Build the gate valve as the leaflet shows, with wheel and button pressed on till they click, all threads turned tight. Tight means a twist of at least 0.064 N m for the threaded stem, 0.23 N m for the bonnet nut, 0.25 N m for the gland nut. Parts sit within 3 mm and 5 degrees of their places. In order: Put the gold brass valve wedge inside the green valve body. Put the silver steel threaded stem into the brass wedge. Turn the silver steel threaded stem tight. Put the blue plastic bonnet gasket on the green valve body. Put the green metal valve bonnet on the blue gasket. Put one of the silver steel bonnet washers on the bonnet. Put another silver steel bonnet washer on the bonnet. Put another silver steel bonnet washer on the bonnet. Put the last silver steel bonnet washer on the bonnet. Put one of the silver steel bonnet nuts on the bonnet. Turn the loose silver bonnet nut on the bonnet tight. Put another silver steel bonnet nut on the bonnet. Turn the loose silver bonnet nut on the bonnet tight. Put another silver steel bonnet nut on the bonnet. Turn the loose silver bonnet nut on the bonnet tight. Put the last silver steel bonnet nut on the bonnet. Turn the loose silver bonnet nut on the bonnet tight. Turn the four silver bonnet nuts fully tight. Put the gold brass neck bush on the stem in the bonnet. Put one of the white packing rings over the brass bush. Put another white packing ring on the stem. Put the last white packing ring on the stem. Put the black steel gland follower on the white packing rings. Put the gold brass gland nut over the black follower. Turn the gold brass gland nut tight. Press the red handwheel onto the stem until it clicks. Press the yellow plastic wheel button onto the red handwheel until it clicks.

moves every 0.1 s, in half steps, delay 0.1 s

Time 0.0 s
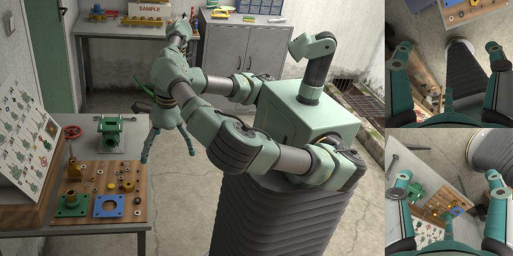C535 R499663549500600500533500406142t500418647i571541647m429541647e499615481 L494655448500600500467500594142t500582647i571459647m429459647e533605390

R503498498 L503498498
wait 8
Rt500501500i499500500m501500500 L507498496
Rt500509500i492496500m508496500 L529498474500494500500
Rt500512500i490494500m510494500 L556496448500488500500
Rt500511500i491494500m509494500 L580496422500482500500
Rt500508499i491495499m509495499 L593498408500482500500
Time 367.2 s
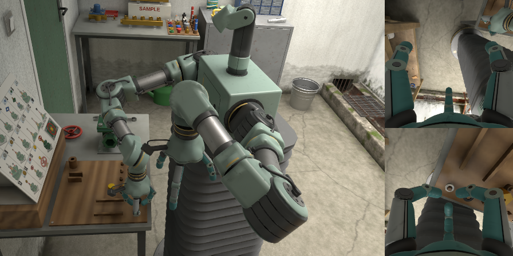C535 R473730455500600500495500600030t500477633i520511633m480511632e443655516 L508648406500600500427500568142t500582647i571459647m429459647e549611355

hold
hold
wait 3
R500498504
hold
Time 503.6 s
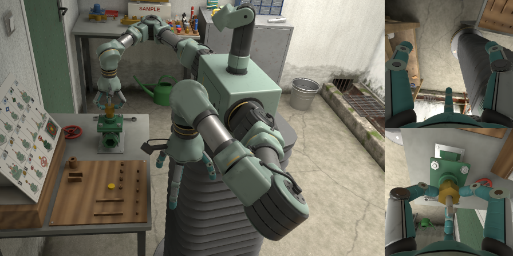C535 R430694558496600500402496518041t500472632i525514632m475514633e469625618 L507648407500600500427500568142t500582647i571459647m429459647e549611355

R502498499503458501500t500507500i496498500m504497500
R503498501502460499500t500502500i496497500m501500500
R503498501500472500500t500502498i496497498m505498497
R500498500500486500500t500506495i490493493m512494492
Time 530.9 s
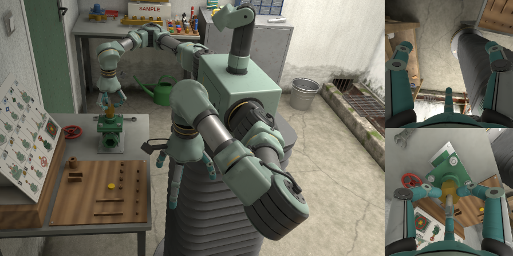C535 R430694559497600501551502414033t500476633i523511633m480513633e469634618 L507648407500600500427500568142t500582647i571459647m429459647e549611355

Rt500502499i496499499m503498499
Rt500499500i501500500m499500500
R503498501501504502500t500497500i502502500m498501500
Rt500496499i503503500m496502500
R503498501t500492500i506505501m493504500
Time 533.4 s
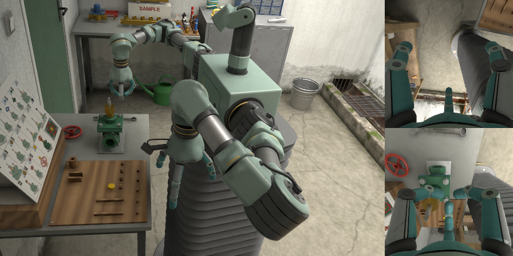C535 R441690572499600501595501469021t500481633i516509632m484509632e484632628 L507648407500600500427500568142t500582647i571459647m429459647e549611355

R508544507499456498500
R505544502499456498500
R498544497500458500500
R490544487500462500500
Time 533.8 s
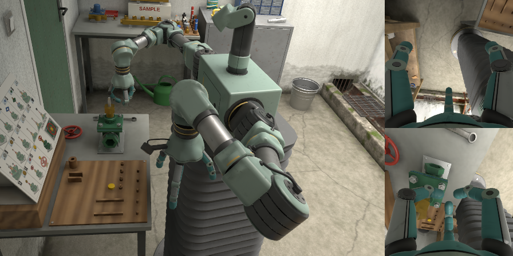C535 R442698573500600500600500492021t500481633i516509632m484509632e485633629 L507648407500600500427500568142t500582647i571459647m429459647e549611355

R485544478500472500500
R484544475
R486538480
R493522488
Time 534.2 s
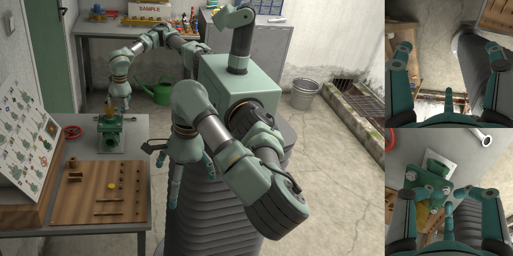C535 R439706570500600500600500508021t500481633i516509632m484509632e481635626 L507648407500600500427500568142t500582647i571459647m429459647e549611355

Re487496493
hold
hold
R503498501
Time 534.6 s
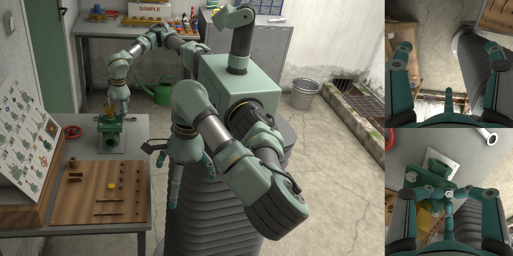C535 R439708569500600500600500508021t500481633i516509632m484509632e479635625 L508648407500600500427500568142t500582647i571459647m429459647e549611355

hold
R503502501
R501506502500498500500
R501512502
R500514500
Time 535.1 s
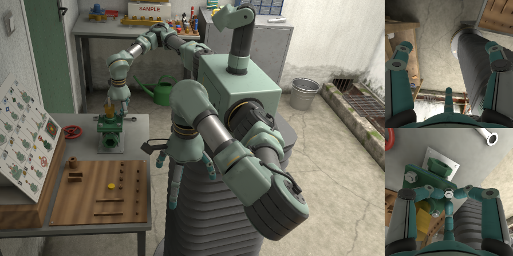C535 R439709569500600500600500508021t500481633i516509632m484509632e479635625 L507648407500600500427500568142t500582647i571459647m429459647e549611355

R502512499
hold
hold
R503498501
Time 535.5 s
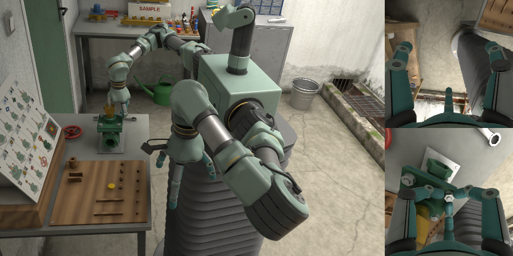C535 R439712569500600500600500508021t500481633i516509632m484509632e478636625 L507648407500600500427500568142t500582647i571459647m429459647e549611355

Rt500506500i496498500m504498500
hold
Ri496498500m504498500
R502498499t500499500i495498500m500499500
Rt500509493i487493490m513492490
Rt500520484i475486475m525485475
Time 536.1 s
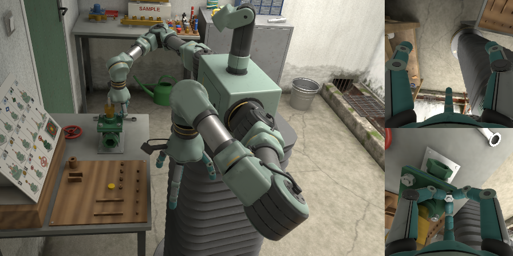C535 R439712569500600500600500508014t500485633i513508633m487508633e478636625 L507648407500600500427500568142t500582647i571459647m429459647e549611355

Rt500525477i470483463m530483464
Rt500522482i472484469m527485471
R503496498500504500500t500519485i476485474m525486475
R503496498500512500500t500521482i473484469m528484470
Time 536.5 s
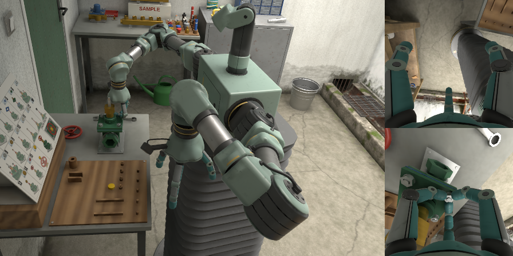C535 R439712569500600500600500508012t500487632i512507632m487507632e478636625 L507648407500600500427500568142t500582647i571459647m429459647e549611355

R503496498500518500500t500524479i471483464m530483465
R503496498500522500500t500525476i470482460m532482461
R503496498500524500500
R503496498500526500500i470482460
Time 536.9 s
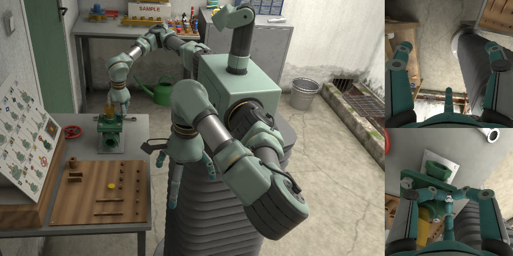C535 R439712569500600500600500498011t500487632i511507632m488508632e478636625 L507648407500600500427500568142t500582647i571459647m429459647e549611355

R503496498500526500500
R503496498502524499500
R503496498502520499500
R503496498502514499500
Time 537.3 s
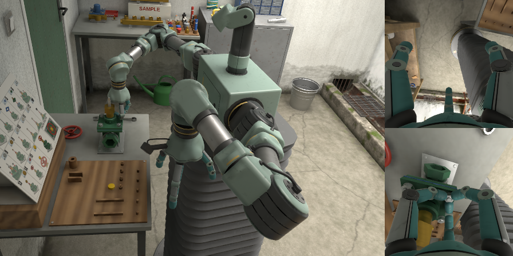C535 R438712569500600500599500483011t500487632i511507632m488508632e478636625 L507648407500600500427500568142t500582647i571459647m429459647e549611355

hold
hold
hold
Rt500515488i479488480m521487481
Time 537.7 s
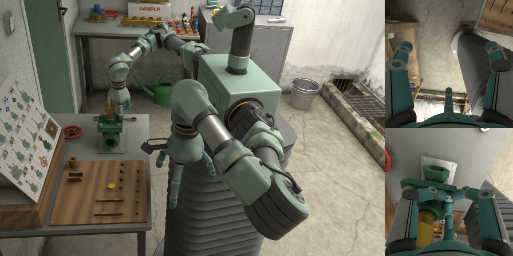C535 R439712569500600500598500479011t500487632i511507632m488508632e478636625 L507648407500600500427500568142t500582647i571459647m429459647e549611355

Rt500502499i497498499m503498499
Rt500499500i501500500m499500500
Rt500497500i502501500m498501500
Rt500496500i503502500m497502500
Rt500497499
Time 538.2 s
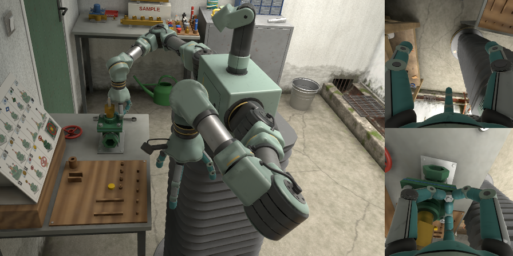C535 R439712569500600500598500479015t500484632i514507633m486508632e478636625 L507648407500600500427500568142t500582647i571459647m429459647e549611355

hold
hold
Ri501501500
Rt500500501
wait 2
R509464508t500499500i501500500m499500500
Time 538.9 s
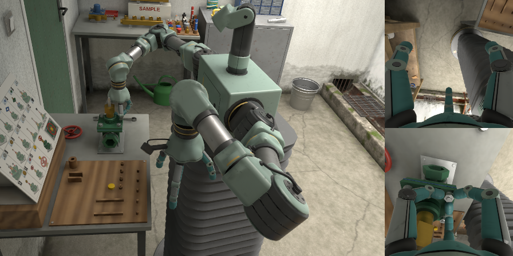C535 R439712569500600500598500479020t500482632i516509633m484509632e478636625 L507648407500600500427500568142t500582647i571459647m429459647e549611355

R517430518500498500500t500499500
R520406523501490502500
R518402520500478500500
R506406503500466500500
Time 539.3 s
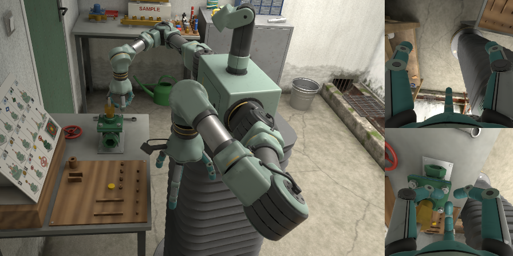C535 R441700572500600500598500482022t500481632i516509633m484509632e483634627 L507648407500600500427500568142t500582647i571459647m429459647e549611355

R493410488500458500500
R481416474500454500500
R476418470502454499500
R471424461502454499500
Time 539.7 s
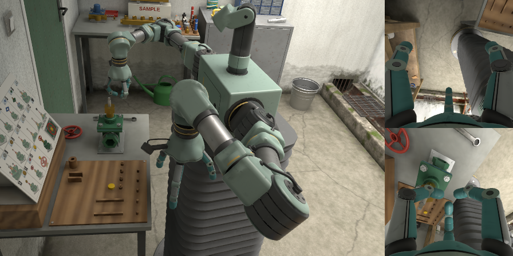C535 R439683569500600500599500511022t500481632i516509633m484509632e480630626 L507648407500600500427500568142t500582647i571459647m429459647e549611355

R467432454500454500500
R460452445500454500500e437466453
R453472437500454500500e433470446
R451496434500454500500
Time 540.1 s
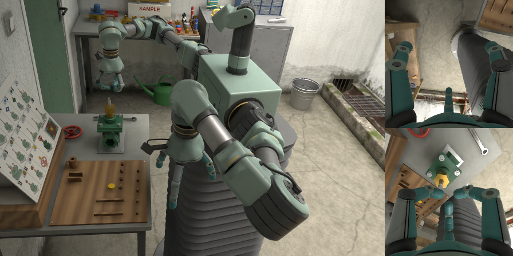C535 R431674560500600500592500539022t500481632i516509633m484509632e469624618 L508648407500600500427500568142t500582647i571459647m429459647e549611355

R452520435500454500500
R460542445500454500500
R465560453500454500500
R472570463498454501500
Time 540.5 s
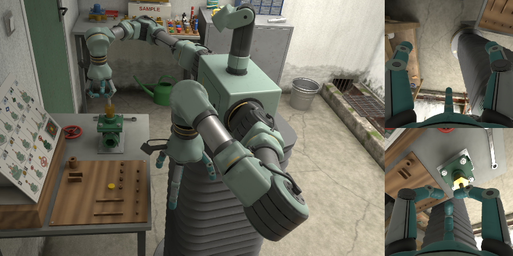C535 R423680549501600500577499564022t500481632i516509633m484509632e460625609 L507648406500600500427500568142t500582647i571459647m429459647e549611355

R479578471498456501500
R483580478499456503500
R487580482499456503500
R498574497498460501500
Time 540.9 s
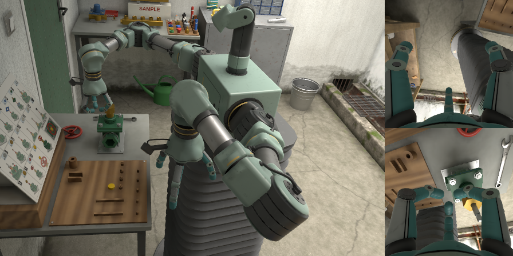C535 R419695544500600500557500583022t500481632i516509633m483509632e455631605 L507648407500600500427500568142t500582647i571459647m429459647e549611355

R511568512500466500500
R520560523500478500500
R520552523
R516532516
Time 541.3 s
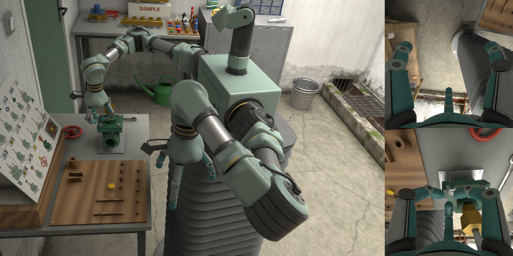C535 R421706547500600500542500591022t500481632i516509633m483509632e457636606 L507648407500600500427500568142t500582647i571459647m429459647e549611355

hold
hold
hold
R500504500
R500510500
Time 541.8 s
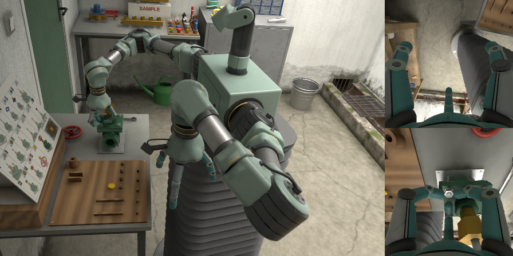C535 R422708548500600500542500591022t500481632i516509633m483509632e458636607 L507648407500600500427500568142t500582647i571459647m429459647e549611355

R503516501
R503514501
R503510501
hold
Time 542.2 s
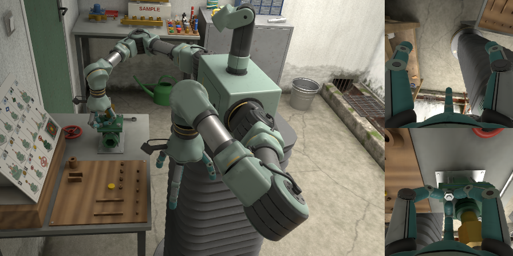C535 R422711548500600500542500591022t500481632i516509633m483509632e458638607 L507648407500600500427500568142t500582647i571459647m429459647e549611355

hold
Rt500504500i496498500m503498500
Rt500505500i495498500m504498500
Rm504498500
